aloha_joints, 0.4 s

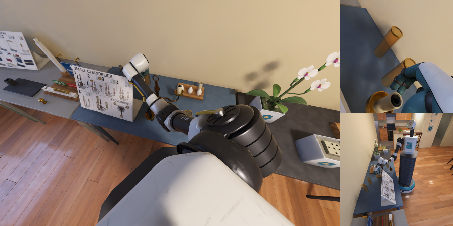R joints 36 8 75 -10 -77 26, 612 -349 922, 0 -2 -100, 87 -50 1, 41, tips 15 18 125, 24 75 125, 6 75 126, -10 41 66, -21 39 59. Torso joints 385. Base. Head -44 57. Camera 50 -52 1473, 37 -38 -85, -70 -72 1
[0.626, 0.147, 1.308, -0.179, -1.336, 0.457, 0.43, 0.015, 0.018, 0.125, 0.024, 0.075, 0.125, 0.006, 0.075, 0.126, -0.010, 0.041, 0.066, -0.021, 0.039, 0.059, 0.385, 0.000, 0.000, 0.000, -0.773, 1.000]

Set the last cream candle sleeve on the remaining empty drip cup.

[0.626, 0.235, 1.445, -0.131, -1.503, 0.518, 0.44, 0.015, 0.018, 0.125, 0.024, 0.075, 0.126, 0.006, 0.075, 0.126, -0.010, 0.041, 0.066, -0.021, 0.040, 0.060, 0.385, 0.000, 0.000, 0.000, -0.774, 1.000]
